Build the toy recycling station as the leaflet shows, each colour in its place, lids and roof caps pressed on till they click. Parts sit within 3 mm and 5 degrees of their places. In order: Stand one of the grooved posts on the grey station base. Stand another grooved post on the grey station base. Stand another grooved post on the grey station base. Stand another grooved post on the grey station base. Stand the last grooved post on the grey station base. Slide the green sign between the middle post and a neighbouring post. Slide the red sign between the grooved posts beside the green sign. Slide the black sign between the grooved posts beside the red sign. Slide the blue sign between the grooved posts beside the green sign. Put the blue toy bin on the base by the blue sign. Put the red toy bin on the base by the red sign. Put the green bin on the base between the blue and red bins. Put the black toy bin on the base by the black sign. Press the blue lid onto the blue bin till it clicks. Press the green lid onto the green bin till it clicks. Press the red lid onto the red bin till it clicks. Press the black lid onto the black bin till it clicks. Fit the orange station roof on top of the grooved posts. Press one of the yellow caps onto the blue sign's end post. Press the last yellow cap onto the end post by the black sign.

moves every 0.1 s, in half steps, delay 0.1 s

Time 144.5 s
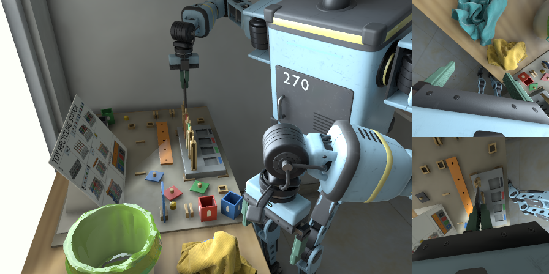C532 R486628549500600500599500515005e531558610 L537626358501600501436500577110e613581356

R500510500500498500500
R499512499
R500512500
R500510500
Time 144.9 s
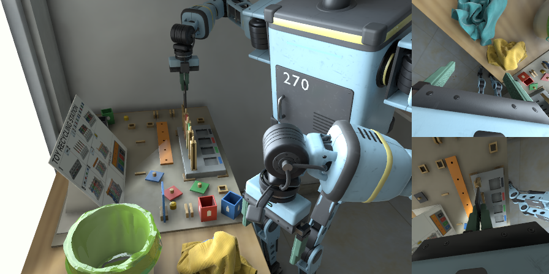C532 R486630549500600500599500516005e530558610 L537626358501600501436500577110e613581356

R500510500
hold
hold
R500502500
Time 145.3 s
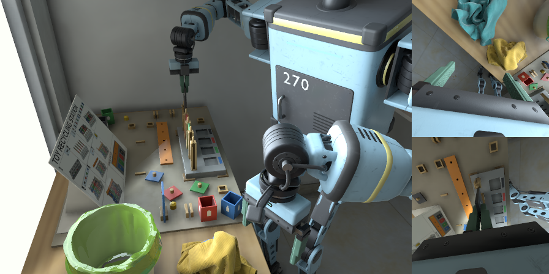C532 R486632549500600500599500516005e530558610 L537626358501600501436500577110e613581356

R500514500
R500530500
R500552500
R500570500e478512493
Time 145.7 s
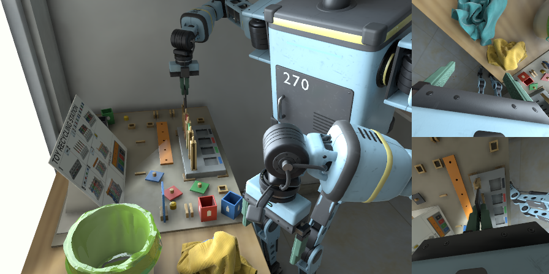C532 R486636549500600500599500516005e528558609 L537626358501600501436500577110e613581356

R501578499
R500574500499502501500
R501560501
R500544500
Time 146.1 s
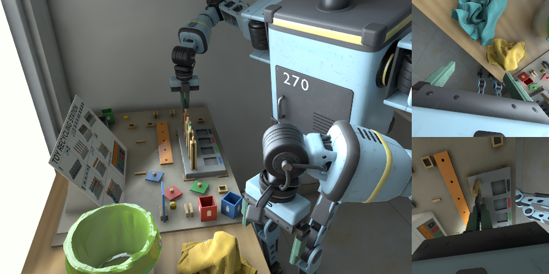C532 R486652549500600500599500515005e522561607 L537626358501600501436500577110e613581356

R501530499
R501520499
R501510499
hold
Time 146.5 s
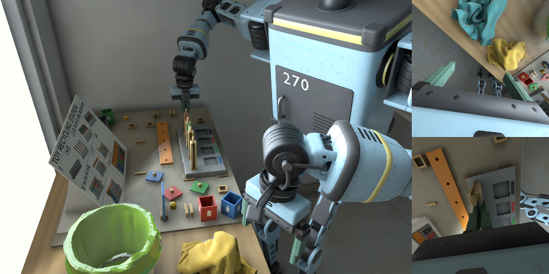C532 R486660549500600500599500515005e518562605 L537626358501600501436500577110e613581356

hold
R501500499499500499515
hold
hold
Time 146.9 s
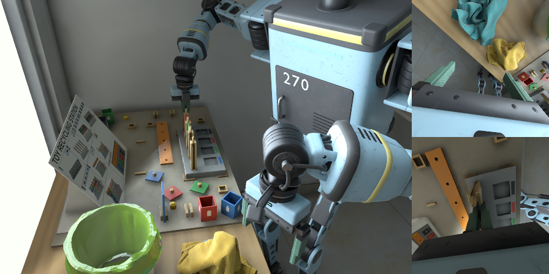C532 R486660549500600500599500515012e518562605 L537626358501600501436500577110e613581356

hold
R499496501
R499484501
R500466500
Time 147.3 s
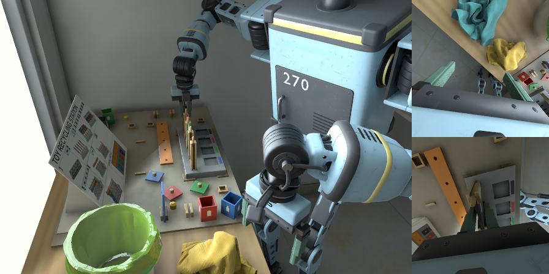C532 R486659549500600499599500515020e519562605 L537626358501600501436500577110e613581356

R500446494e525494513
R501432489501500499510e524498511
R503436462
R503450435501498499500
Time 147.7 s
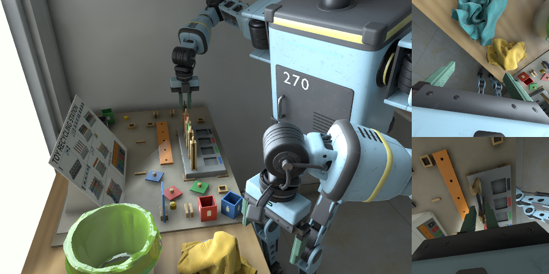C532 R486647547500600500599500515030e522561607 L537626358501600501436500577110e613581356

R497470411501498499500
R492490396
R488504392
R485510392
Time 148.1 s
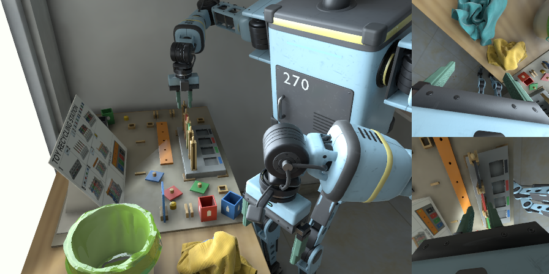C532 R486641530501600500599499516030e509566600 L537626358501600501436500577110e613581356

R487514393
R487514393
R487512393e434528406
R487512393e442524401
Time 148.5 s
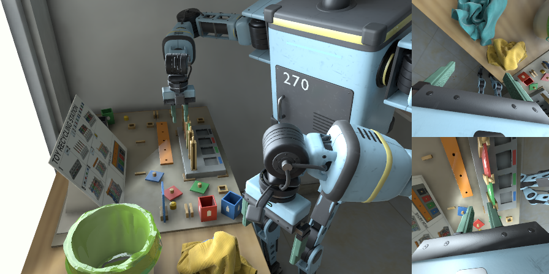C532 R482644503501600501599499516030e487576575 L537626358501600501436500577110e613581356

R487512393e451524399
R490514393e460524399
R487512393
R487514393
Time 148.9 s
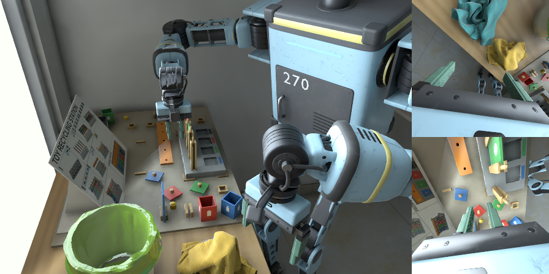C532 R480647479501600501599499516030e477581552 L537626358501600501436500577110e613581356

R488516395
R488516395
R487514396497500500500
R488514397
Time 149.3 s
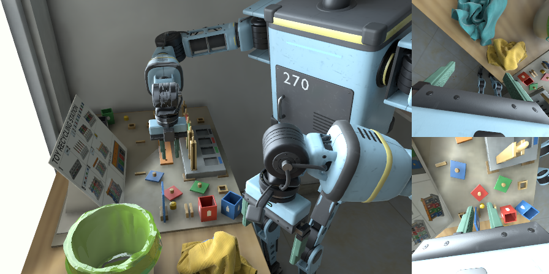C532 R477650456501600501599499516030e476585529 L537626358501600501436500577110e613581356

R489516407
R490516423
R492516450
R496518474
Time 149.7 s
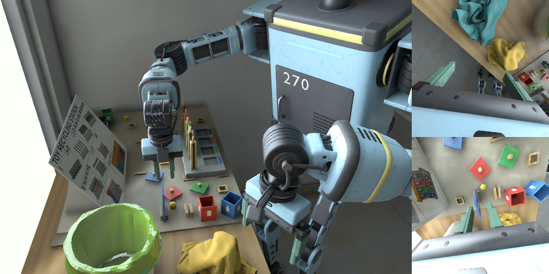C532 R475653438502600500599498516030e478587514 L537626358501600501436500577110e613581356

R496512490
R497506497
hold
hold
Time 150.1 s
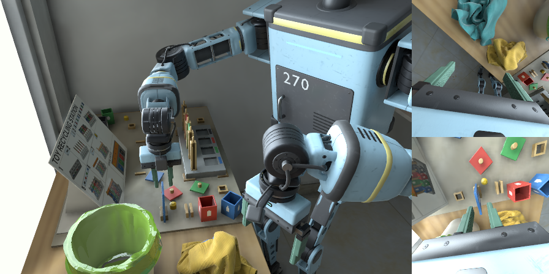C532 R474656435501600500599499516030e479589510 L537626358501600501436500577110e613581356

hold
R496512501500500503500
R491526505
R493540504
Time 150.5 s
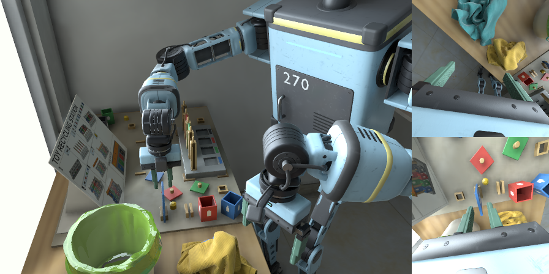C532 R473659435500600500599500516030e480590511 L537626358501600501436500577110e613581356

R494546503
R499540501
R499526501
R500512500
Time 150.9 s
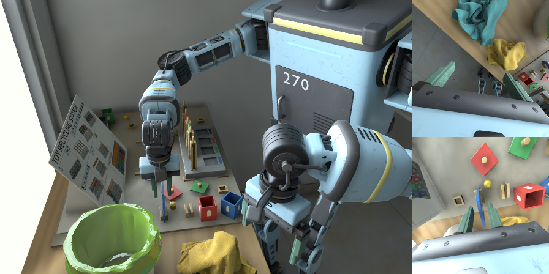C532 R472667435500600500599500516030e481594510 L537626358501600501436500577110e613581356

hold
hold
R500500500500498500470
hold
hold
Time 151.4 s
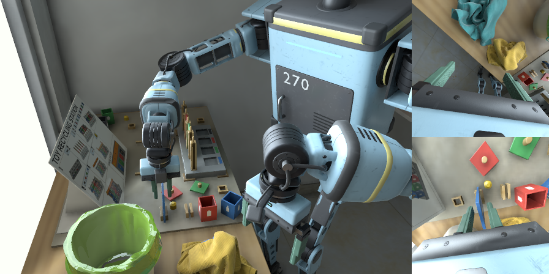C532 R472667435500600500599500517020e481594510 L537626358501600501436500577110e613581356

hold
hold
hold
R501500501500500500500
hold
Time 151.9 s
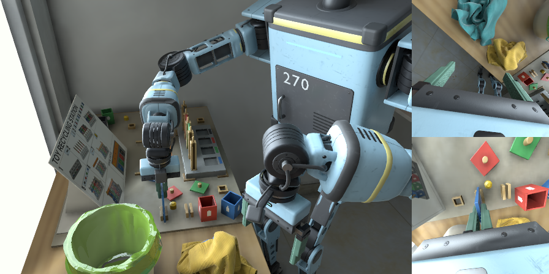C532 R472667435500600500599500517005e481594510 L537626358501600501436500577110e613581356

hold
R500484500
R501466501
R504452507
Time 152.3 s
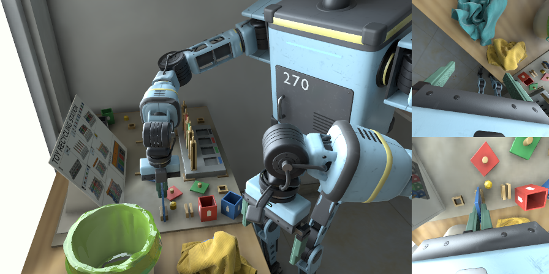C532 R472665435499600500599501517005e480592511 L537626358501600501436500577110e613581356

R508446520
R515442546e479464551
R521442570
R524442583501502501500
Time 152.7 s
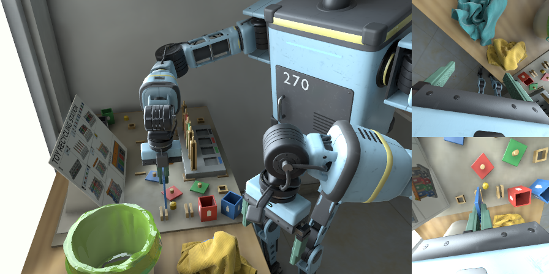C532 R475653443499600500599501517005e476585522 L537626358501600501436500577110e613581356

R526440588
R528442591
R528444591
R528444591
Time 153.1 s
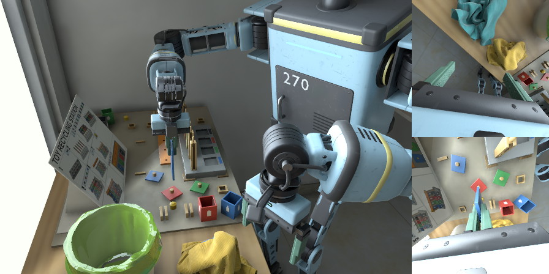C532 R480642460498600500599502516005e475581536 L537626358501600501436500577110e613581356

R530444592
R530448592
R533450589
R534458580
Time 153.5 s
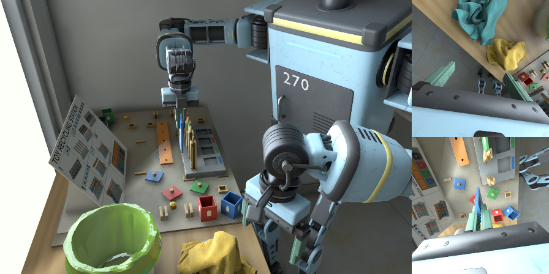C532 R487628482498600500599502516005e479573561 L537626358501600501436500577110e613581356

R534468567
R526486547502502496500
R516502526
R507506510
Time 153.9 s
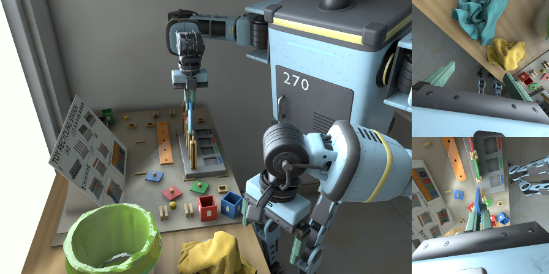C532 R494623495500600500599500515005e484571572 L537626358501600501436500577110e613581356

R503504503
hold
hold
hold
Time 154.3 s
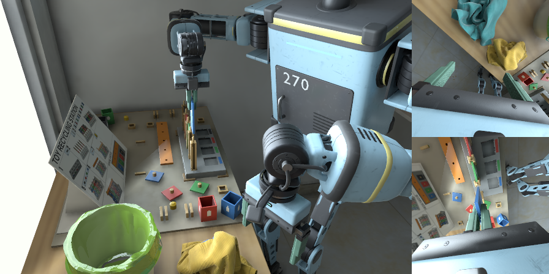C532 R495624496500600500599500515005e484571572 L537626358501600501436500577110e613581356

R499502501
R497506500
R497510500
R500512500500498500500
R500510500
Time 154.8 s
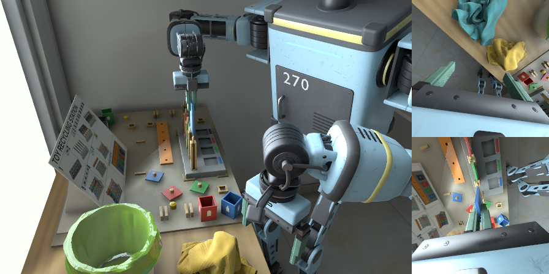C532 R494625496500600500599500515005e484572572 L537626358501600501436500577110e613581356

R499510501
R499512501
R500512500
R499510499
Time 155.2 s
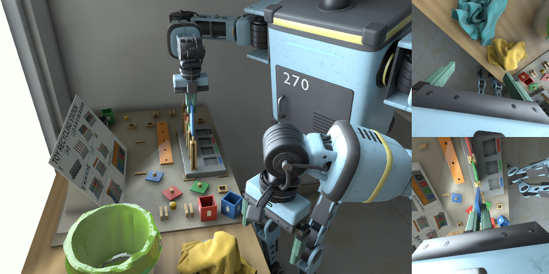C532 R494628496500600500599500516005e485573572 L537626358501600501436500577110e613581356

R497510500
R499510501
R500510500
R500512500
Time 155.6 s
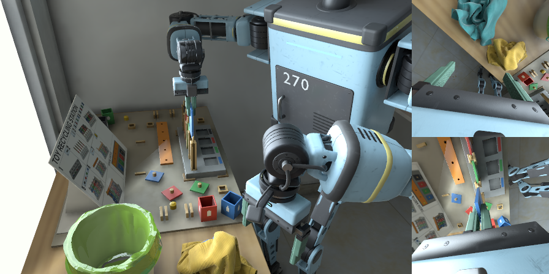C532 R494630496500600500599500516005e485574572 L537626358501600501436500577110e613581356

R500512500
R500510500
hold
hold
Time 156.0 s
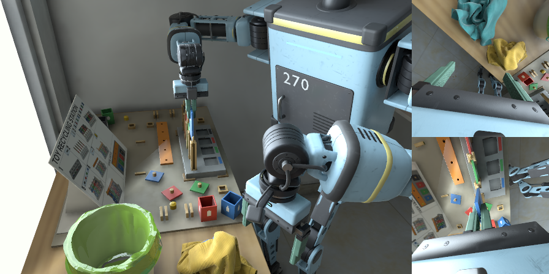C532 R494633496500600500599500516005e485574572 L537626358501600501436500577110e613581356

R500502500
R500514500e499496499
R500532500
R501552499
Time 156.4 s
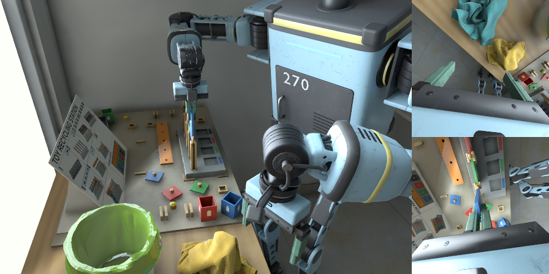C532 R494636496500600500599500516005e484574572 L537626358501600501436500577110e613581356

R501570499
R500578500
R500576500
R503562500
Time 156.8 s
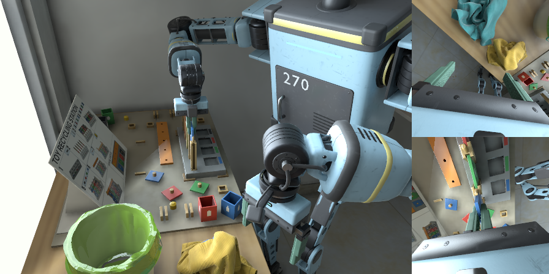C532 R494650496500600501599500516005e484579571 L537626358501600501436500577110e613581356

R501544501
R500528500
R500520500499500499500
R500510500
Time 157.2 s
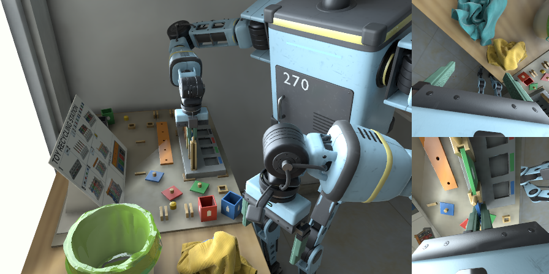C532 R494660496500600500599500516005e484583569 L537626358501600501436500577110e613581356

R500502500
hold
hold
R500500500500500500515
hold
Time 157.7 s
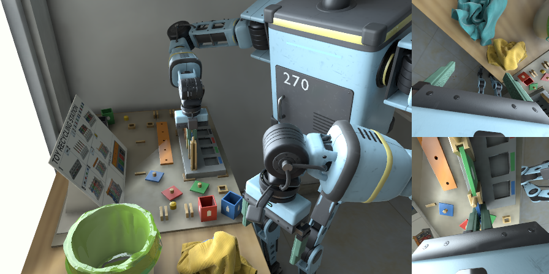C532 R494660496501600500599499516013e484583569 L537626358501600501436500577110e613581356

hold
hold
R500492500
R500478500
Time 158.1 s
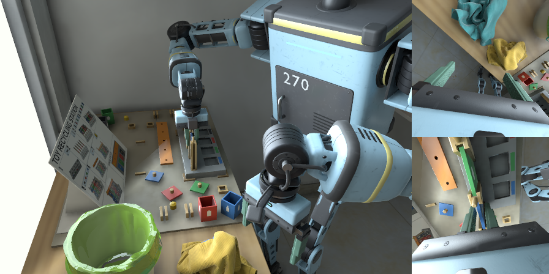C532 R494660496501600500599499516020e484583569 L537626358501600501436500577110e613581356

R501460499
R502442496501504501500
R505434485501510501540e491478490
R514440465501520501540e480484466
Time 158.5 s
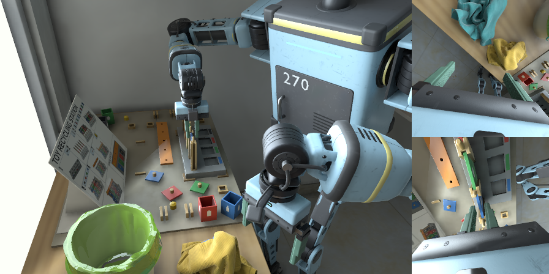C532 R495648494500600500599500512025e484579569 L537626358501600501436500577110e613581356

R528462445501526501540
R537488428501530501532
R545512419500532500500
R548528416500532500500
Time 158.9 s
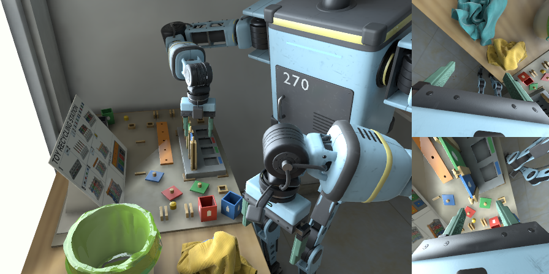C532 R502644480499600501599501490072e477583552 L537626358501600501436500577110e613581356

R549536420500530500500
R549540420499530499500e501538400
R549542420499530499500
R548542422499530499500
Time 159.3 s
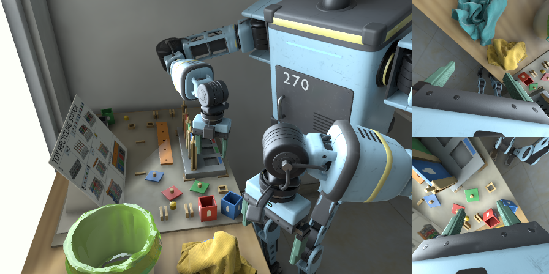C532 R512652464499600501595501470072e477589534 L537626358501600500436500577110e613581356

R549544423499530499500
R548546422500530500500
R543544428499526501500
R535540441497522500500
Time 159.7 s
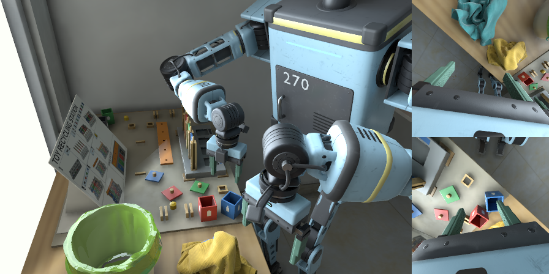C532 R523663445500600501585501447072e484601510 L537626358501600501436500577110e613581356

R525534459499516499500
R512526478500508500500
R506516492499504501500
R503508497
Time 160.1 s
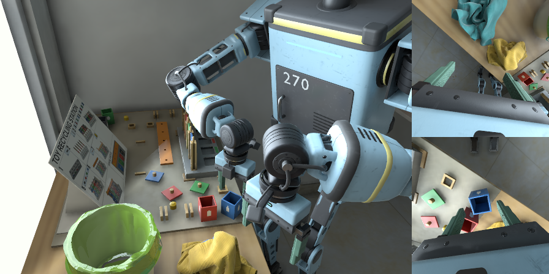C532 R527669439500600501580501440072e488606504 L537626358501600501436500577110e613581356

R501504499
hold
R500500500
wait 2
R497512500
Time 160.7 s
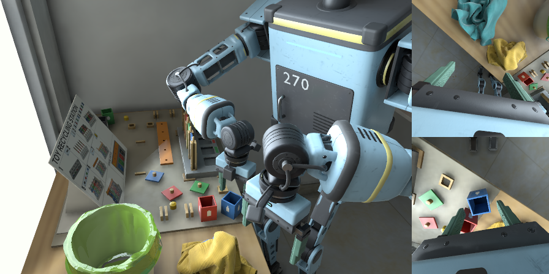C532 R527669439500600500580500440072e488606504 L537626358501600501436500577110e613581356

R496524501500502497500
R496536501
R497538500
R500534500
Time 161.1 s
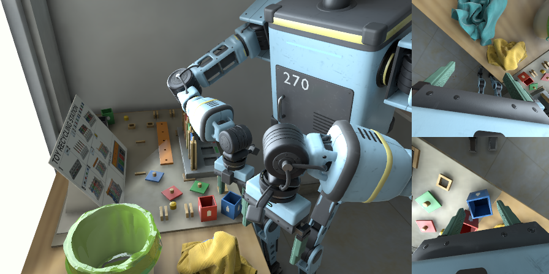C532 R526675439501600500579499439072e490609505 L537626358501600501436500577110e613581356

R500522500
R500510500
R500504500
Re497494497
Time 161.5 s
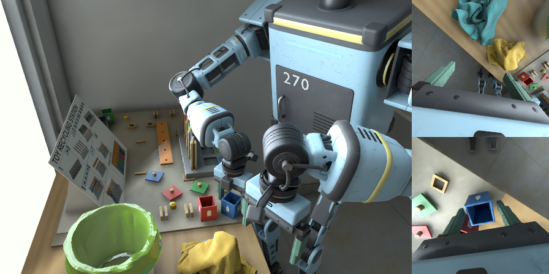C532 R526679439501600500580499439072e490610505 L537626358501600501436500577110e613581356

R500500500500500500460
R500498500500500500460
R500500500500500500460
R500500500500500500460
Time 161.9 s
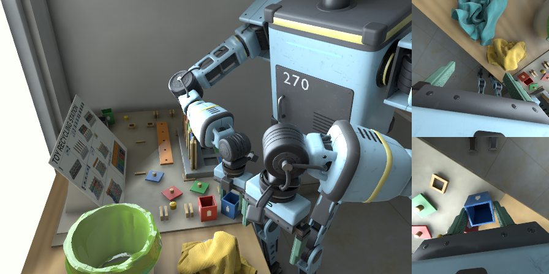C532 R526679439501600500579499439049e490610505 L537626358501600501436500577110e613581356

R500500500500500500490
R500500500500500500490
R500500500500500500490
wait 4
R498486504
R499474511500496500500
R498470534500486500500
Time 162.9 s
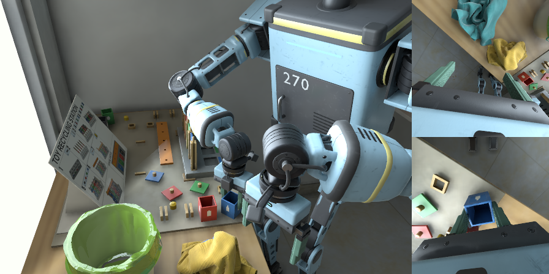C532 R526677439501600500580499440049e489608506 L537626358501600501436500577110e613581356

R496474561500478500500
R486476580500470500500
R479476590500466500500
R474478594500464500500
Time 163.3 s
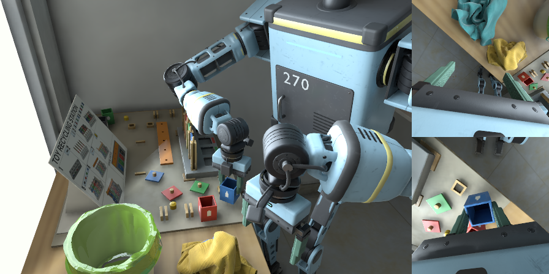C532 R525672451501600500588499453049e484605515 L537626358501600501436500577110e613581356

R474482596500462500500
R474484596501462501500e483458594
R471486596501462501500e490456596
R473490595500464500500e501460602
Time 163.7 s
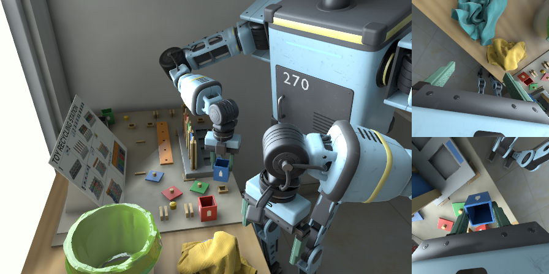C532 R519668472500600500598500480049e479597536 L537626358501600501436500577110e613581356

R474494594500464500500e511462604
R478496582501468501500
R481500568501474501500
R488508543500484500500
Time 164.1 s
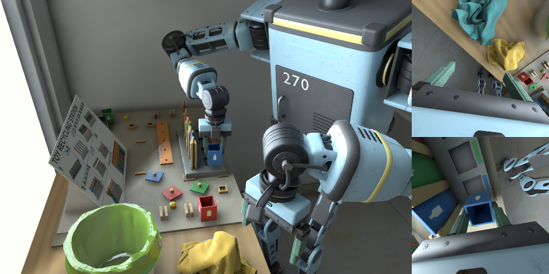C532 R514666492500600500600500507049e481588558 L537626358500600501436500577110e613581356

R493514522500492500500
R495510510
R497504503500498500500
hold
